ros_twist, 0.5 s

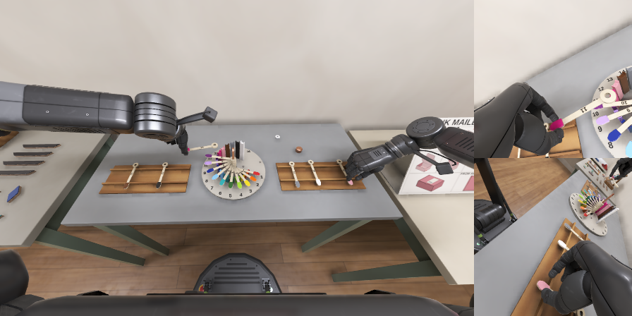R 393 -428 899, 0 0 -100, -9 100 0, 9, tips 15 30 124, 15 64 126, 6 43 74, -10 40 66, -22 39 60. L 431 164 1017, 0 1 -100, -96 -30 0, 3, tips 15 -33 124, 16 -58 125, 6 -44 67, -9 -40 59, -20 -38 55. Base. Head 0 49. Camera 85 -2 1389, 64 0 -77, 0 -100 0

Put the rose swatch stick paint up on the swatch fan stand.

right_twist: {linear: {x: 0.000, y: 0.000, z: 0.000}, angular: {x: 0.00, y: 0.00, z: 0.00}}
right_gripper: {position: 0.009}
right_thumb: {thumb_x: 0.000, thumb_y: 0.000, thumb_z: 0.000}
right_index: {index_x: 0.000, index_y: 0.000, index_z: 0.000}
right_middle: {middle_x: 0.000, middle_y: 0.000, middle_z: 0.000}
right_ring: {ring_x: 0.000, ring_y: 0.000, ring_z: 0.000}
right_little: {little_x: 0.000, little_y: 0.000, little_z: 0.000}
left_twist: {linear: {x: 0.115, y: -0.108, z: -0.001}, angular: {x: -0.01, y: 0.01, z: -1.30}}
left_gripper: {position: 0.000}
left_thumb: {thumb_x: 0.000, thumb_y: 0.000, thumb_z: 0.000}
left_index: {index_x: 0.000, index_y: 0.000, index_z: 0.000}
left_middle: {middle_x: 0.000, middle_y: 0.000, middle_z: 0.000}
left_ring: {ring_x: 0.000, ring_y: 0.000, ring_z: 0.000}
left_little: {little_x: 0.000, little_y: 0.000, little_z: 0.000}
cmd_vel: {linear: {x: 0.000, y: 0.000}, angular: {z: 0.000}}
head: {pan: 0.00, tilt: 0.00}
